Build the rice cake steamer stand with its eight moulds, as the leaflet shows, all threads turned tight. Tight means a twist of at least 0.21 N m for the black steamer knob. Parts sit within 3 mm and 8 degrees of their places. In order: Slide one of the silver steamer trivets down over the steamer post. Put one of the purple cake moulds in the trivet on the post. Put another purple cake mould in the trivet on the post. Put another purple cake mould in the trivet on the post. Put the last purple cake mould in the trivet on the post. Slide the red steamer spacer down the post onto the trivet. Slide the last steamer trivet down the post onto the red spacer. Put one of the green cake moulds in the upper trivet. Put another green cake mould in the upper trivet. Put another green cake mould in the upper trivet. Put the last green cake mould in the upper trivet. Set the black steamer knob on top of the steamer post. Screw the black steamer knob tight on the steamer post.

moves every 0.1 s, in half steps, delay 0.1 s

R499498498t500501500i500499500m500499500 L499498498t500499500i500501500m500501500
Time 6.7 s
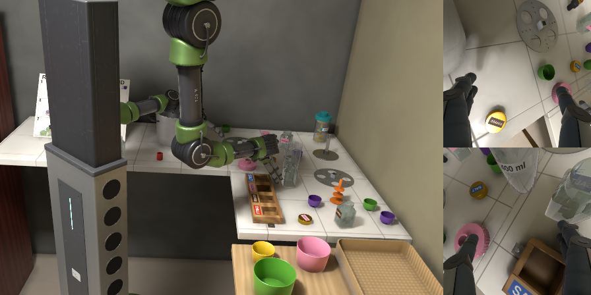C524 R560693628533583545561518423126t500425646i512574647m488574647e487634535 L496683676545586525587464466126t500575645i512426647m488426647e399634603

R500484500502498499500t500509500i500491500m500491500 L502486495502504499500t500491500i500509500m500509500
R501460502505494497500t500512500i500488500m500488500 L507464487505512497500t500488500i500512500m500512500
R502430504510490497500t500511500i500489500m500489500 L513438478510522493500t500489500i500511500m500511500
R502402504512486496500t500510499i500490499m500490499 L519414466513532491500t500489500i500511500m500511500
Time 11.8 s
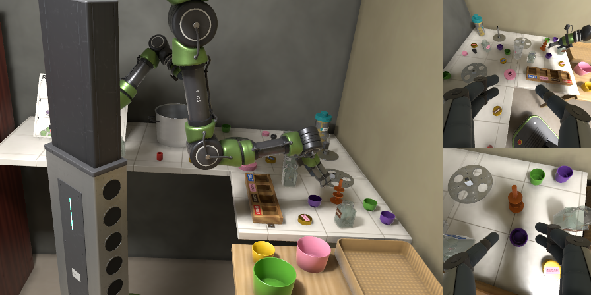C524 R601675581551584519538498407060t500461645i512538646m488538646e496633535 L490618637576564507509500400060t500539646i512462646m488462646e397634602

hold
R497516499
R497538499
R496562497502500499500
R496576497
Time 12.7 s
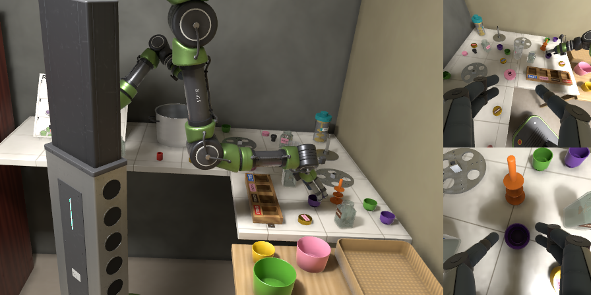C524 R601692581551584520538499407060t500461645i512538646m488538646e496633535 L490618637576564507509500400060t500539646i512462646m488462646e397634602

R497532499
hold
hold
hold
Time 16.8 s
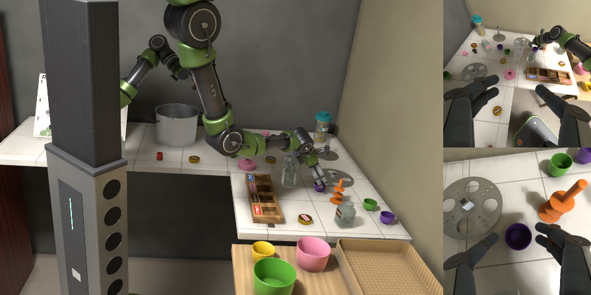C524 R613694611555584498500498400060t500461645i512538646m488538646e511627550 L490618637576564507509500400060t500539646i512462646m488462646e397634602

R497518499
hold
hold
hold
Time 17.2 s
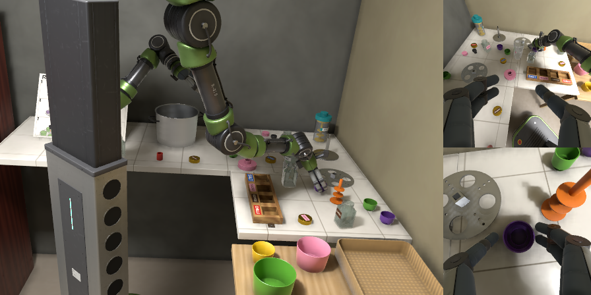C524 R613697611555584498500498400060t500461645i512538646m488538646e512627550 L490618637576564507509500400060t500539646i512462646m488462646e397634602

R496498497t500508500i500492500m500492500
Rt500502500i500499500m500499500
R495498498t500505500i500496500m500496500
R496498497t500505500i500495500m500495500
Rt500505500i500495500m500495500
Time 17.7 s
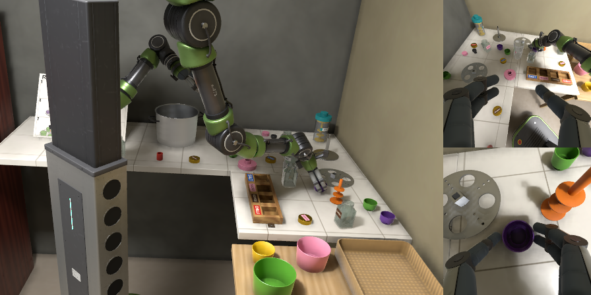C524 R613697611555584498500498400052t500465645i512534646m488534646e511627550 L490618637576564507509500400060t500539646i512462646m488462646e397634602

Rt500505500i500495500m500495500
Rt500502500i500499500m500499500
R497494499t500504499i500497499m500497499
R496474497500498500500t500508498i500494499m500494499
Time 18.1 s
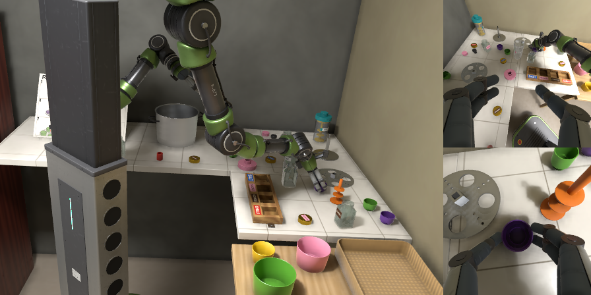C524 R613697611555584498500498400045t500469645i512531647m488530647e511627550 L490618637576564507509500400060t500539646i512462646m488462646e397634602

R492448497500496500500t500511497i500491498m500492498
R479420490501490497500t500510498
R461400484502482495500t500510498i500491498m500491498
R437386473502470490500
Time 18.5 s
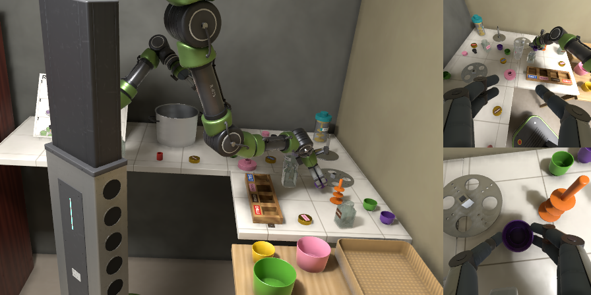C524 R611689610555583500503498400042t500471645i512530646m488529646e507629547 L490618637576564507509500400060t500539646i512462646m488462646e397634602

R419372467503458487500
R407366461504450485500
R401360458505448484500
R400360456505446484500
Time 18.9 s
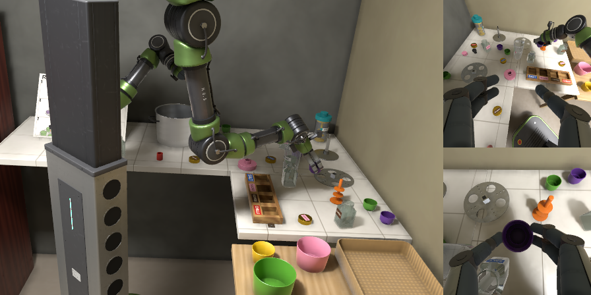C524 R599669605559579514524499403041t500471645i512530646m488529646e494633538 L490618637576564507509500400060t500539646i512462646m488462646e397634602

R398358457508446485500
R399358459508446485500
R401360458511446486500
R406366460509448487500
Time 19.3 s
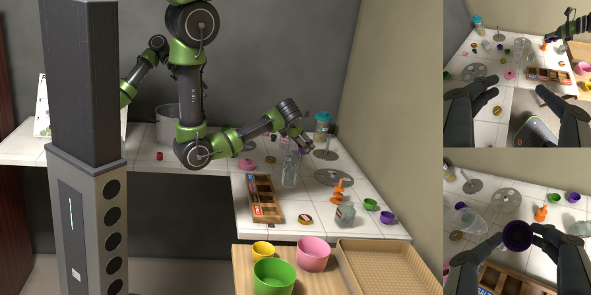C524 R584647599559573534551499414041t500471645i512530646m488529646e484634532 L490618637576564507509500400060t500539646i512462646m488462646e397634602

R412374461510452488500
R420388466509456491500
R432404471508462494500
R446424478506470495500
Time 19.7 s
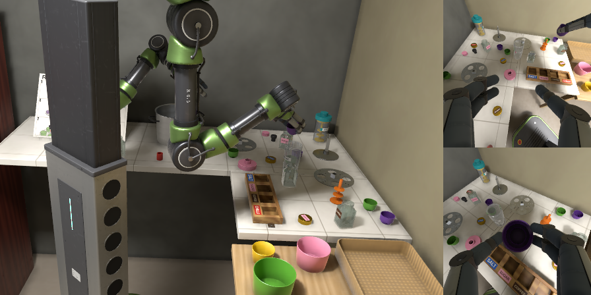C524 R570627594552568552571500430041t500471645i512529646m488529646e483634531 L490618637576564507509500400060t500539646i512462646m488462646e397634602

R460442482504478496500
R474464488504486498500
hold
hold
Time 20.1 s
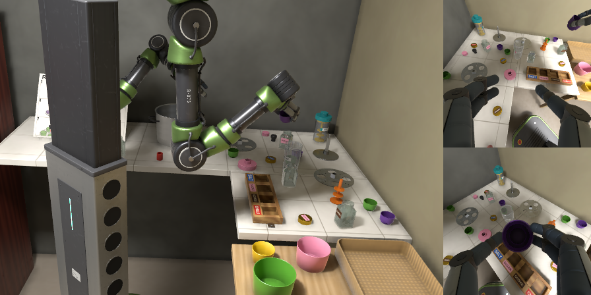C524 R564619591547565560579500439041t500471645i512529646m488529646e484634532 L490618637576564507509500400060t500539646i512462646m488462646e397634602

hold
hold
hold
B505501496
B513502488
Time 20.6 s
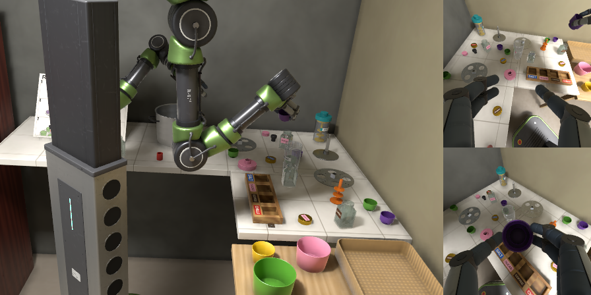C524 R564618591546565560579500439041t500471645i512529646m488529646e485634532 L490618637576564507509500400060t500539646i512462646m488462646e398634602

L498500501 B522502479
R504502507500500500500 B531503471
B540504464
B547505458
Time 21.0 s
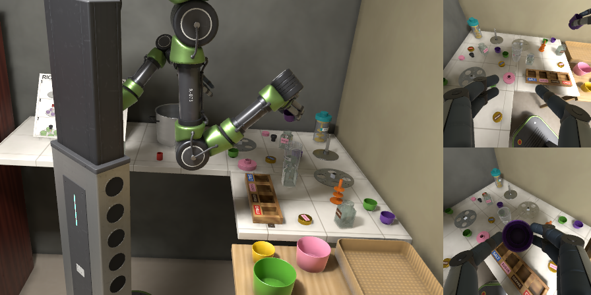C524 R571618590550565557575500434041t500471645i512529646m488529646e490634538 L500617641577564502503500400060t500539646i512462646m488462646e408634614

B552505452
B556505448
B560505445
B561505443
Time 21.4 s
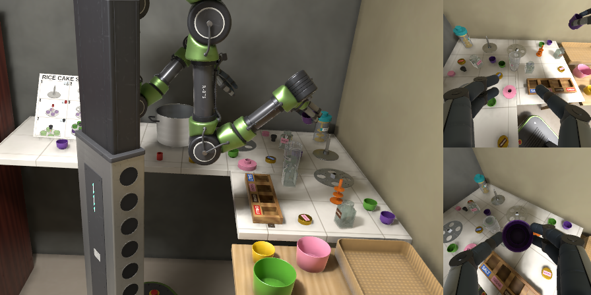C524 R588618588558565550565500424041t500471645i512529646m488529646e501634547 L526618649576564491489500401060t500539646i512462646m488462646e431634635

B561505443
B560504445
B557504448
B552504451
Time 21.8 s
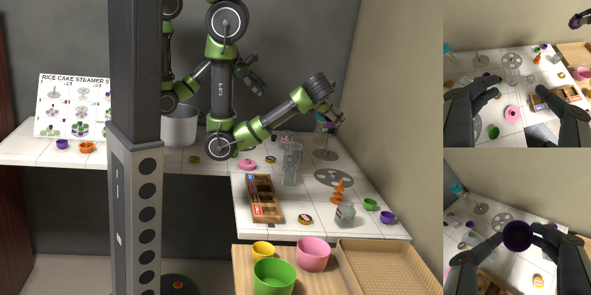C524 R608618582565565540552500415041t500471645i512529646m488529646e514634556 L556618652574564479473499404060t500539646i512462646m488462646e460634654

B546505456
B540504463
B532503471
B523502479
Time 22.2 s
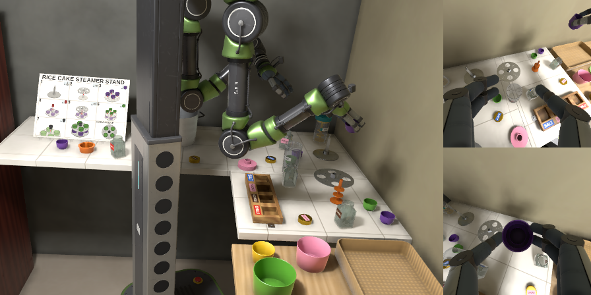C524 R621618575569565531541500409041t500471645i512529646m488529646e524634560 L578618651570564470461499408060t500539646i512462646m488462646e480634663

B514502487
hold
L494498498501500498500
hold
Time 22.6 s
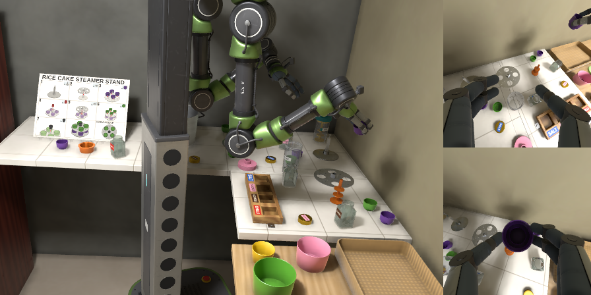C524 R625618573570565529538500408041t500471645i512529646m488529646e526634561 L584618650569564468458500409060t500539646i512462646m488462646e485634665

hold
R502500501 L502500501
hold
hold
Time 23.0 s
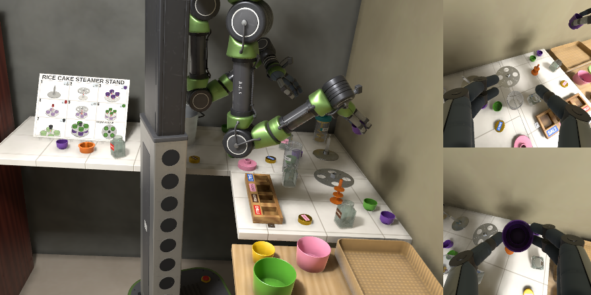C524 R624618573570565529538500408041t500471645i512529646m488529646e526634561 L583618650570564468458500409060t500539646i512462646m488462646e485634665

hold
hold
L511514495502490504500t500498500i500501500m500501500
L533532490505478511500t500490500i500510500m500510500
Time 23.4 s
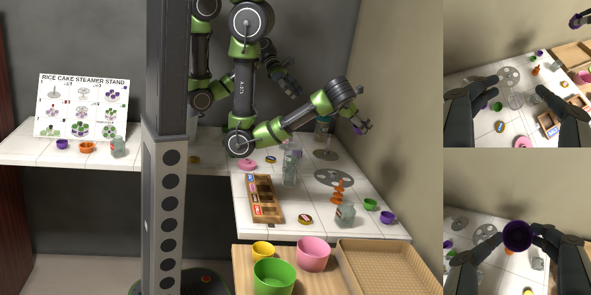C524 R624618573570565529538500408041t500471645i512529646m488529646e526634561 L583618650570564468458500409060t500539646i512462646m488462646e485634665

L558556485507464519500t500496499i500503500m500503500
L575572480508454524500t500487498i500510499m500510499
L591588479507444529500t500495500i500505500m500505500
L603600475507436533500
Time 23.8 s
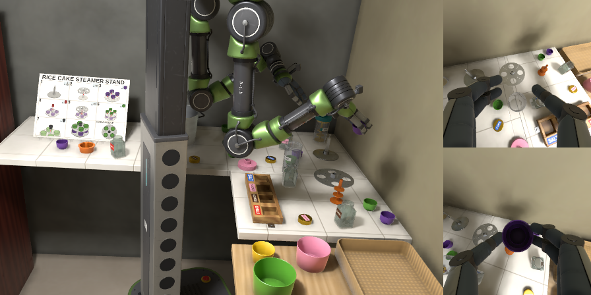C524 R624618573570565529538500408041t500471645i512529646m488529646e526634561 L592627648567572484476500403043t500530645i512470646m488470646e488634665

L611610473505430537500t500495499i500505499m500505499
L615614471501426539500t500485495i500512497m500512497
L620614471496426538500t500501500i500500501m500500501
L620614471492426538500
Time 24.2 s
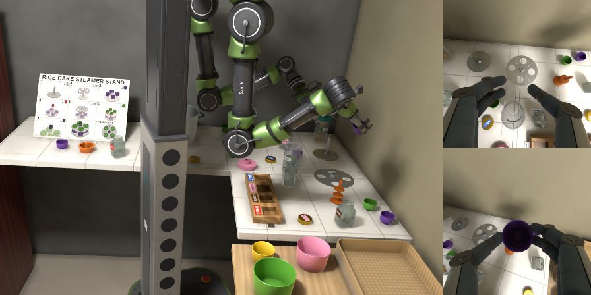C524 R624618573570565529538500408041t500471645i512529646m488529646e526634561 L610645645552585508514501401025t500520643i512478645m488478645e502632663

L616610473488428536500i500494502m500494502
L609604476486432532500
L591596481486442524500
L572586485488454518500
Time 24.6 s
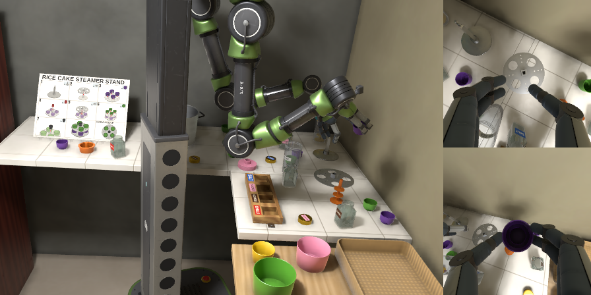C524 R624618573570565529538500408041t500471645i512529646m488529646e526634561 L628662641528594519550502413038t500528645i512473647m488473647e521626659

L543574493491470511500
R496498502 L521560497494484506500
L506540502
hold
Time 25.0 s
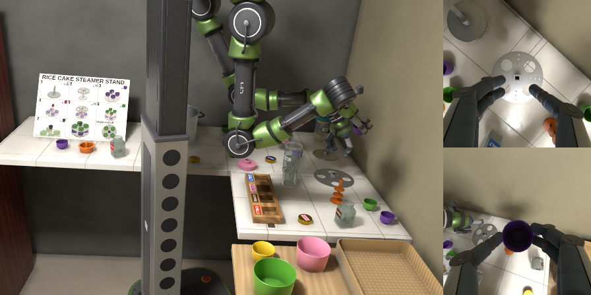C524 R624618573570565529538500408041t500471645i512529646m488529646e526634561 L635674639519596518563503423038t500528645i512473647m488473647e528622657

hold
L497502501
L497500501
hold
